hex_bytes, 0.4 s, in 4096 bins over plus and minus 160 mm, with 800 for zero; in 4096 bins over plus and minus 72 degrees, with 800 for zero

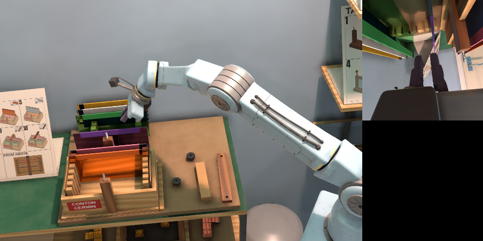R -251 1028 1211, -63 78 0, 4 4 -100, 13. Base. Camera 1218, -4 66 75, 100 7 0

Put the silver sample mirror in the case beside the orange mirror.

8CC4B977F8177877F9D1C800800800
